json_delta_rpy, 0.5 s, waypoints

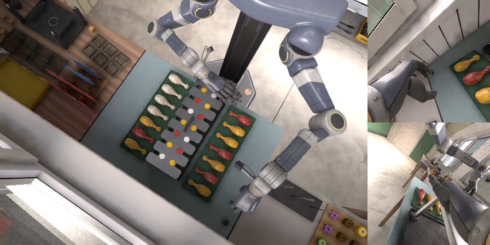R 296 43 106, 8 43 -90, 7 90 43, 30, tips 55 104 74, 27 143 97, 4 153 102, -18 145 98, -40 122 85. L 671 315 170, 0 0 -100, -100 1 0, 45, tips 14 -17 124, 24 -77 125, 6 -77 126, -10 -40 66, -21 -40 59. Base. Camera 703 85 1135, -18 -12 -98, -52 85 0

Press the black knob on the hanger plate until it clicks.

{"right": {"position": {"x": -1.3, "y": 0.5, "z": 1.6}, "rotation": {"roll": 1.4, "pitch": 0.4, "yaw": 0.0}, "thumb": {"thumb_x": 0.3, "thumb_y": 0.0, "thumb_z": -0.1}, "middle": {"middle_x": -0.3, "middle_y": -0.4, "middle_z": -0.4}, "ring": {"ring_x": -0.1, "ring_y": -0.1, "ring_z": 0.1}, "little": {"little_x": 0.0, "little_y": 0.1, "little_z": -0.1}}, "left": {"position": {"x": -0.9, "y": 0.0, "z": 1.2}, "rotation": {"roll": 0.0, "pitch": -0.1, "yaw": 0.0}, "thumb": {"thumb_x": 0.1, "thumb_y": 0.7, "thumb_z": 0.0}, "middle": {"middle_x": 0.0, "middle_y": 0.3, "middle_z": -0.1}, "ring": {"ring_x": -0.1, "ring_y": 0.1, "ring_z": -0.1}, "little": {"little_x": 0.3, "little_y": 0.0, "little_z": 0.1}}, "base": {"forward": -0.4, "left": 0.2, "turn_left": 0.0}}
